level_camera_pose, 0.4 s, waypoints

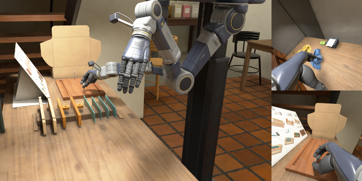R -283 493 1447, -62 79 5, -28 -28 92, 14, tips 15 34 124, 24 63 125, 6 63 125, -10 40 66, -22 39 59. L -24 256 793, -15 99 4, 18 -2 98, 96, tips 15 12 123, 21 -106 124, 4 -106 125, -13 -107 122, -28 -104 102. Base. Camera 1328, 1 34 94, 100 -3 0
R429623612438579505472472592014t500500500i500500500m500500500r500500500l500500500 L494564448485599504518498598096t500500500i500500500m500500500r500500500l500500500 B500500500

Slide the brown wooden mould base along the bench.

R429624612438579505472472592013t499501501i500496501m500497501r500500501l500500501
